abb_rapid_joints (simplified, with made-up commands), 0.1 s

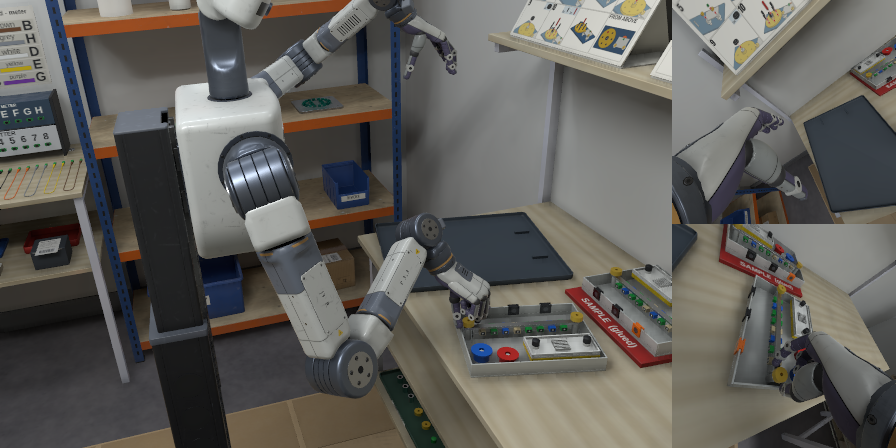R joints 13 16 -37 116 -15 -105 66, 468 -149 51, -1 -1 -100, 83 -56 -1, 8, tips 1 30 124, 30 61 125, 6 45 69, -10 42 62, -21 40 56. L joints 96 57 -58 103 75 -98 40, 551 297 464, 0 0 -100, -100 0 0, 96, tips 15 12 123, 21 -106 124, 4 -106 125, -13 -107 122, -28 -104 102. Torso joints 765. Base. Camera -9 -1138 814, 19 88 -44, 97 -23 -6
T_ROB_R: MoveAbsJ [13.1,16.0,-37.1,115.9,-14.7,-104.6,65.9], v10, fine, tool0;
T_ROB_R: g_MoveTo 7.6;
T_ROB_R: Set_thumb [0.9,30.5,124.2];
T_ROB_R: Set_index [30.2,61.5,125.4];
T_ROB_R: Set_middle [6.4,44.8,69.4];
T_ROB_R: Set_ring [-9.9,41.6,62.0];
T_ROB_R: Set_little [-21.1,40.4,56.1];
T_ROB_L: MoveAbsJ [95.6,57.3,-58.4,103.0,75.0,-97.8,40.2], v10, fine, tool0;
T_ROB_L: g_MoveTo 96.0;
T_ROB_L: Set_thumb [15.1,12.0,123.1];
T_ROB_L: Set_index [21.1,-105.7,124.2];
T_ROB_L: Set_middle [4.0,-106.2,125.3];
T_ROB_L: Set_ring [-12.5,-106.9,121.5];
T_ROB_L: Set_little [-28.1,-104.4,102.2];
Set_torso [764.6];
Set_base [0.0,0.0,0.0];

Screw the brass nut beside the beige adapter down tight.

T_ROB_R: g_MoveTo 0.0;
T_ROB_R: Set_thumb [5.9,40.5,123.2];
T_ROB_R: Set_index [26.2,51.5,123.4];
T_ROB_R: Set_middle [6.4,44.8,68.6];
T_ROB_R: Set_ring [-9.9,41.6,61.7];
T_ROB_R: Set_little [-21.1,40.5,55.7];
